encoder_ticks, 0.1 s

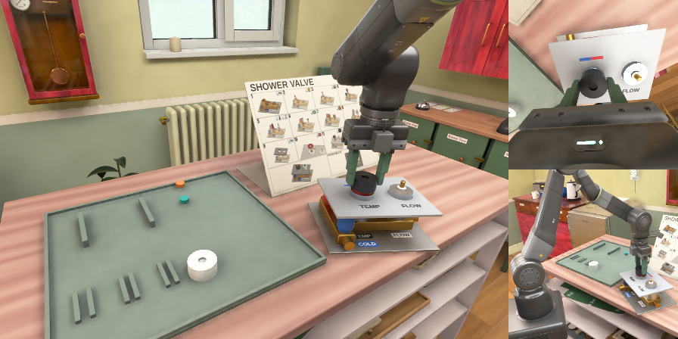R joints -11 36 91 0 53 7, 531 29 123, 0 0 -100, 8 -100 0, 51. Torso joints 491. Base. Camera -36 252 418, 89 1 -45, 3 -100 3
1918,2453,3089,2048,2648,2128,51,491,0,0,2048

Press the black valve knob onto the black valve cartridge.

1919,2466,3094,2049,2631,2128,41,490,0,0,2048
